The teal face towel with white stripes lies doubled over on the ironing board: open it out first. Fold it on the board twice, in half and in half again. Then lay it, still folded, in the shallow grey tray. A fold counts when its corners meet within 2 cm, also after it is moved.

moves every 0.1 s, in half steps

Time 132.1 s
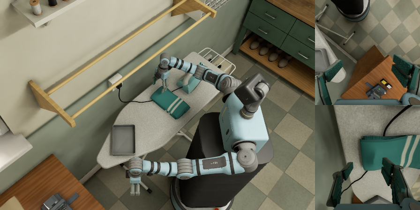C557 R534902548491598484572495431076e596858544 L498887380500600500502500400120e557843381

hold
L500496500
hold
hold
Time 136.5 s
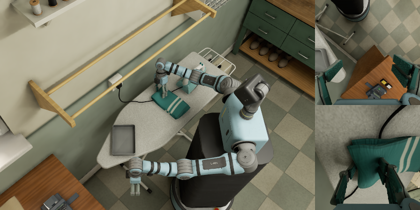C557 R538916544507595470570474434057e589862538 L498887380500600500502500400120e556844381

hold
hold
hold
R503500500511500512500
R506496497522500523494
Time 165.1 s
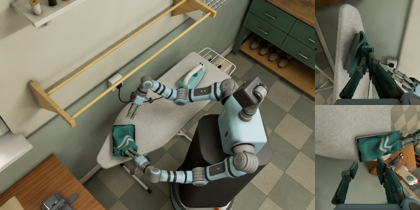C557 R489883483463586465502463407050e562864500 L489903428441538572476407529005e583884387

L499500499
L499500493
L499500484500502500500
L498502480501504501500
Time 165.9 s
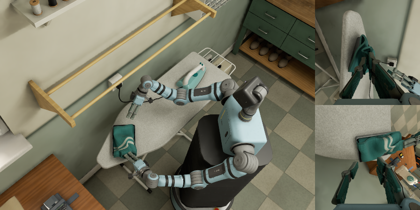C557 R489883483463586465502463407050e562864501 L488904422445538574477407530005e580882381

L501512499
L503512506
L503510506
L501506504
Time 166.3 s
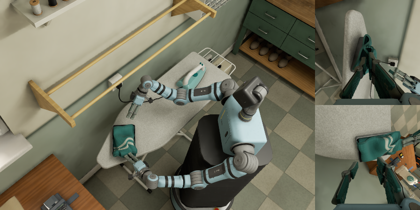C557 R489883483463586465502463407050e562864501 L488906423445537574478407530005e580882381

hold
hold
hold
R510508485487504498500 L501494501
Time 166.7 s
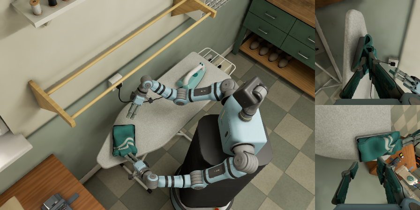C557 R489883483463586464502462408050e562864501 L488906423445537574477407530005e580882382

R521516469473510498500 L500488503500502500500
R525520462468512498500 L500484503
R528520462468510498497 L500484503
R529522461466510496500 L500484503501502501500
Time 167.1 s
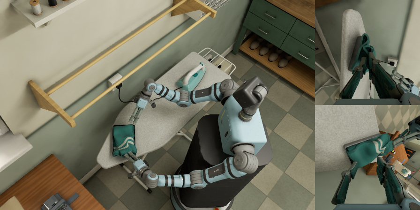C557 R493886476461578451495445416050e568871502 L488904423445538575477407530005e580882382

R529522461466510496500 L497484503
R526520461466510496500 L496484501
R526520461466510496500 L494486503499502501500
R529522461466512496500 L494486506
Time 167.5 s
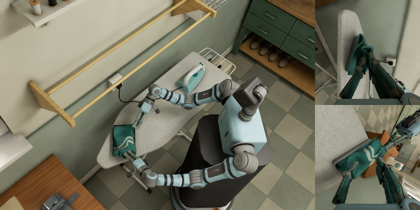C557 R500891467458564436486426434047e577879504 L487900424446538575479407531005e579881382

R529522461466512496500 L494488506497500500500
R529522461466510496500 L493488504497498500500
R528522460466510499497 L490488504
R528522460466510499500 L489490503497498500500
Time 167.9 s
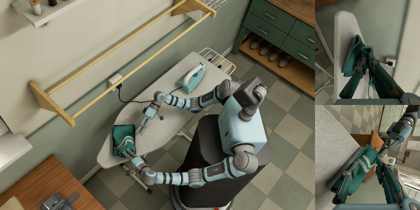C557 R505896459453549427481413454044e588887502 L485898425446539574478408532005e577879383

R526520464470510498500 L489492503496498501500
R518512475479506498500
L499496501
hold
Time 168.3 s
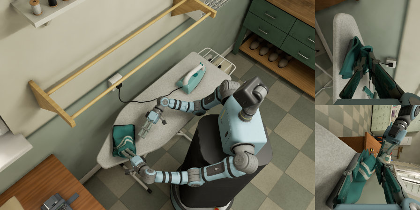C557 R508898455451540423478408466044e595891500 L484897425445540573478409534005e576878384

hold
hold
hold
R496504490496504504503 L500494500504496493500
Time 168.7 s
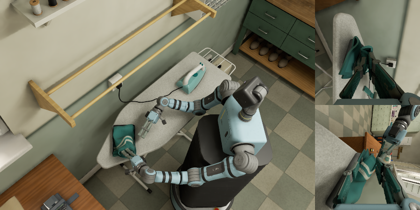C557 R508898455451540423478408466044e594891500 L484897425445540573478409534005e576878384

R492506480490506507500 L500490503512492486500
R489508471487508510500 L500488503513492482500
R489508471487508510500 L500488503513492482500
R489510471486508511500 L500488503515490481500
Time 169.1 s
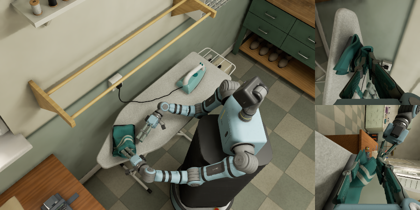C557 R506900449444530422483404476047e597893495 L484895426446541573464410524004e575878384

R489508474487508510503 L501490504516490482500
R489508474487508510500 L501490504515490483500
R489508474487506510500 L500490503513490482500
R493506484491504505500
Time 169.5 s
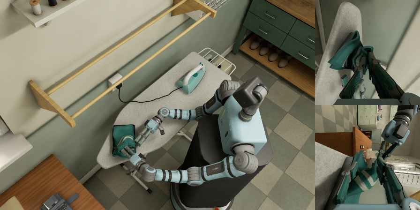C557 R503902445439519423488402485050e598894490 L484893427445540574454412514004e575878385

L500496500
L500498500501498499500
L501500501
hold
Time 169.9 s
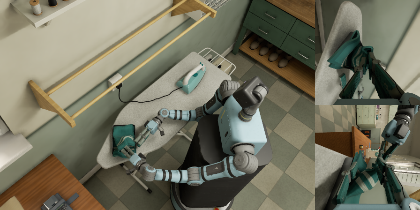C557 R503902444439518423489402486050e599894489 L484893427445540573451413512004e575878385

hold
hold
R493486496500500503497
R485474493
R480472488501500501497
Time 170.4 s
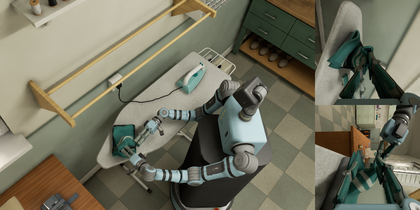C557 R502899443438517423490401486047e597893489 L484893427445540573452413512004e575878385

R478478485500500500500
R478488485
R481492485
R482496487
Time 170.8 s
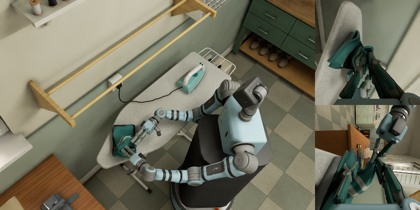C557 R497896440439517423490401486046e592891486 L484893427445540573452413512004e575878385

R486498488500500500484
R493498493
R499496499500500500477
hold
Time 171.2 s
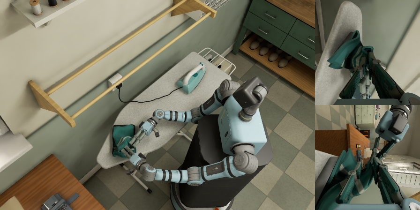C557 R495896439439517423490401487023e590890485 L484893427445540573452413512004e575878385

R503498500500500500490
R501498499500500500492
R500500497500500500493
R500500497
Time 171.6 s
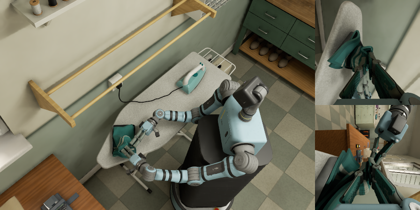C557 R495895438439517423490401487004e591890485 L484893427445540573452413512005e575878385

hold
hold
L500498500
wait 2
R504498499
R508496500
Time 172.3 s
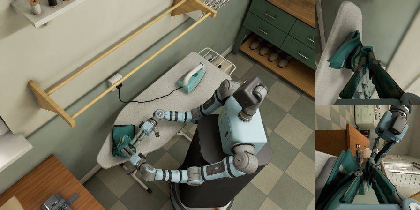C557 R495895438439517423490401487004e591890485 L484893427445540573452413512005e575878385

R511496500
R511496500
hold
hold
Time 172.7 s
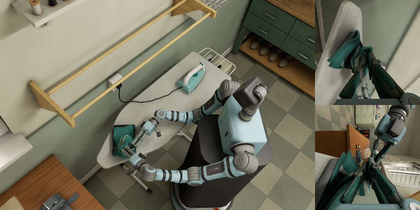C557 R497895438439517423490401486004e593891485 L484892427445540573451413512005e575878385

hold
L500500500500500500513
L497494500
L494488500500500500529
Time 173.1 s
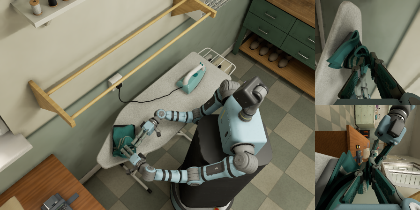C557 R497895438439517423490401487004e592891485 L484892427446540574452413512014e575877385

L491486503499500501500
L488486508497500503516
L481488512493500504500
L474492514490498504508
